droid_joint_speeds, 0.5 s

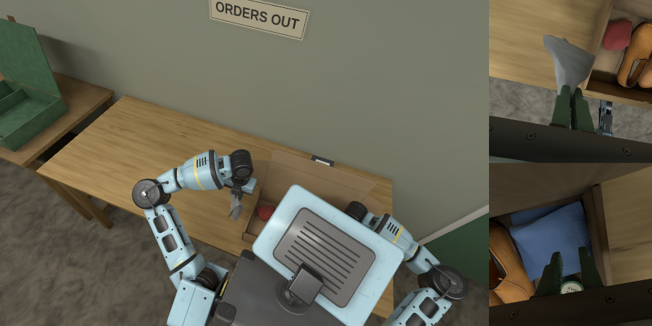R joints 135 38 -97 107 96 -86 69, 507 -162 90, 5 0 -100, -1 -100 0, 24. L joints 159 55 -95 113 119 -105 61, 420 262 261, 0 0 -100, 0 -100 0, 4. Torso joints 321. Base. Camera -15 126 1071, 58 17 -79, 35 -93 6

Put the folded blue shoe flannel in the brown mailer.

[0.18, -0.03, 0.07, -0.04, 0.18, -0.13, 0.00, 0.78, 0.01, 0.00, 0.01, -0.01, 0.01, -0.01, 0.00, 0.96, -0.005, 0.000, 0.000, 0.000]
